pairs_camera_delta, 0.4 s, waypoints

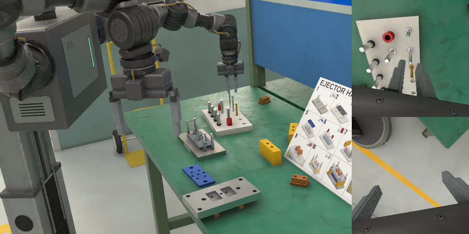R -55 24 928, 12 93 36, 95 0 -31, 110. L 243 -119 1982, 11 93 35, 98 -5 -17, 20. Base. Camera 1568, -11 -93 -36

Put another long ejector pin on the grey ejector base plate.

R: position x=+0 y=+0 z=+0 | L: position x=+4 y=+39 z=+14 rotation rx=+0.0 ry=+0.0 rz=+0.0 | base forward=+0 left=+0 turn_left=+0.0
